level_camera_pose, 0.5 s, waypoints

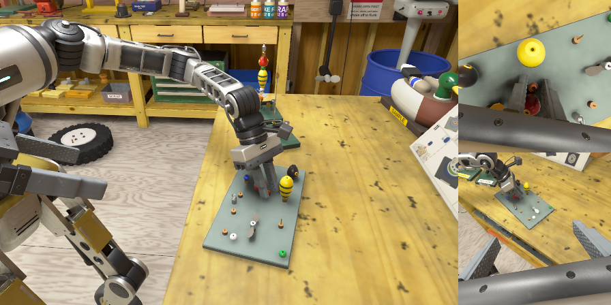R -183 225 298, 70 58 42, 60 -16 -78, 110. L 85 475 543, 28 90 -33, -76 0 -65, 22. Base. Camera 505, -1 56 83, 100 1 0
R454556324570558542560484422110 L521619386528590467424500435022 B500500500

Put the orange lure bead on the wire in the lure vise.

L521618386529590467424500435009
